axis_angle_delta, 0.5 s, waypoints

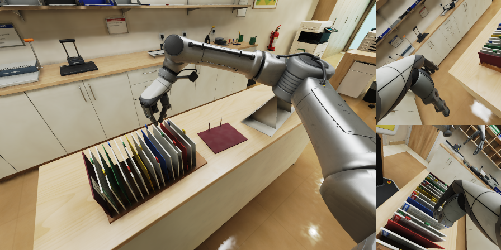R 598 -22 254, 1 0 -100, -37 93 -1, 0, tips 17 40 130, 19 58 136, 7 49 68, -11 46 61. L 429 501 377, 0 0 -100, -100 -1 0, 104, tips 9 10 133, 25 -112 135, 6 -113 135, -11 -113 131. Base. Head -14 38. Camera 139 -18 586, 76 -19 -62, -24 -97 0

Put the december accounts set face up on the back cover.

right position: -0.7 0.8 -0.1; rotation: 0.32 0.95 0.05 0.5; gripper: 0.0; thumb: 0.5 2.3 -1.0; index: 0.5 -2.6 -1.2; middle: 0.0 -0.1 0.0; ring: 0.0 0.0 0.0
left position: 0.0 -0.1 0.0
base: 0.0 0.0 0.0
